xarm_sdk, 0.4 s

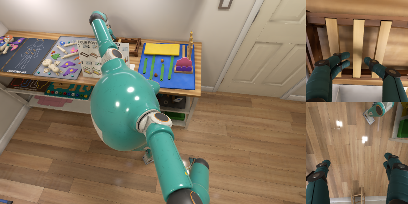R 112 -456 64, 1 1 -100, 64 77 1, 126, tips 0 -75 146, 12 74 147, -12 74 147. L 171 808 77, 0 0 -100, 76 -65 0, 33, tips 0 26 145, 12 -25 146, -12 -24 147. Base. Camera -80 -458 1024, 22 46 -86, 85 -52 -5
right.set_servo_cartesian([112.0, -455.5, 64.3, 179.4, 0.0, 140.0])
right.set_gripper_position(850)
right.move_thumb(0.0, -74.9, 145.6)
right.move_index(11.5, 73.7, 146.7)
right.move_middle(-11.5, 73.7, 146.7)
left.set_servo_cartesian([171.2, 807.8, 77.1, 179.8, 0.0, 49.4])
left.set_gripper_position(224)
left.move_thumb(0.0, 25.7, 145.0)
left.move_index(11.5, -24.8, 146.4)
left.move_middle(-11.5, -24.4, 146.5)
base.move(0.0, 0.0, 0.0)

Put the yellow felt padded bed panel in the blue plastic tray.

right.set_servo_cartesian([111.9, -455.6, 64.2, 179.4, 0.0, 140.0])
right.move_index(11.5, 73.6, 146.8)
right.move_middle(-11.5, 73.6, 146.8)
left.set_servo_cartesian([171.1, 808.6, 80.5, 179.8, 0.1, 49.4])
left.set_gripper_position(229)
left.move_thumb(0.0, 25.8, 145.1)
left.move_index(11.5, -25.2, 146.5)
left.move_middle(-11.5, -24.8, 146.6)
base.move(-0.2, -0.1, 0.0)
